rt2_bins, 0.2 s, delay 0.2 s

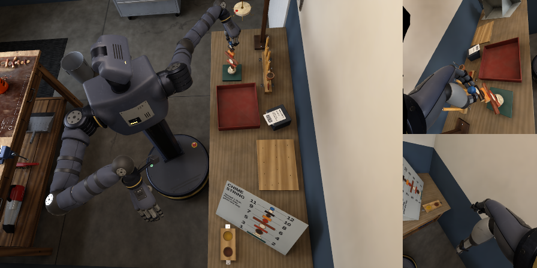R 497 -75 1363, 0 0 -100, 100 0 0, 96, tips 15 -12 123, 21 106 124, 4 106 125, -13 107 122, -28 104 102. L -227 632 1094, 0 1 -100, -98 -22 0, 20, tips 17 -29 124, 23 -64 125, 6 -64 125, -10 -42 56, -22 -41 51. Camera 783 125 2424, -39 7 -92, 43 90 -12

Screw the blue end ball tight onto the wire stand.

0 128 128 128 128 128 128 0 128 128 128 128 128 128 128 128 128 128 128 128 128 128 128 128 128 128 128 128 128 188 127 128 128 128 127 128 128 128 128 128 129 132 128 129 131
